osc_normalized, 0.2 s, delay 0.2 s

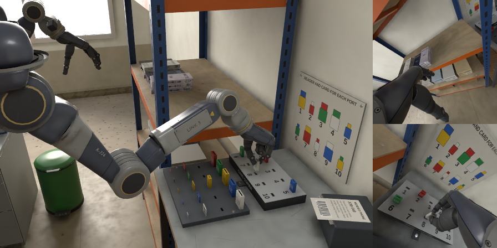R 656 -212 64, 2 -2 -100, 94 -34 2, 0, tips 15 37 124, 16 55 125, 7 45 62, -10 42 56, -22 41 51. L 326 355 259, 0 0 -100, -100 0 0, 96, tips 15 12 123, 21 -106 124, 4 -106 125, -13 -107 122, -28 -104 102. Base. Camera 66 -790 583, 46 77 -44, 85 -52 -2

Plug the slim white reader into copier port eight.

[0.000, 0.000, -0.002, 0.000, 0.000, 0.000, 1.00, 0.000, 0.000, 0.000, 0.000, 0.000, 0.000, 0.000, 0.000, 0.000, 0.000, 0.000, 0.000, 0.000, 0.000, 0.000, 0.000, 0.000, 0.000, 0.000, 0.000, 0.000, -1.00, 0.000, 0.000, 0.000, 0.000, 0.000, 0.000, 0.000, 0.000, 0.000, 0.000, 0.000, 0.000, 0.000, 0.000, 0.000, 0.000, 0.000, 0.000]
